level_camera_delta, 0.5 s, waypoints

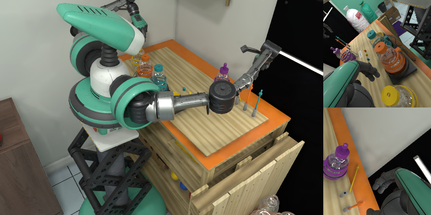R 465 736 1085, 0 100 0, 25 0 97, 40, tips 15 20 125, 24 74 126, 6 74 125, -10 40 66, -22 39 59. L -127 765 1482, 0 100 0, -56 0 83, 68, tips 15 -5 124, 24 -88 126, 6 -88 125, -10 -40 66, -21 -39 60. Base. Camera 1848, 1 66 75, 100 -2 0

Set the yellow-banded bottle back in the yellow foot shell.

R500500500500500500499t500500500m500500500r500499499l500500500 L499552500500499500499t500500500i500499500m500501500r500500499l500500500 B500500500
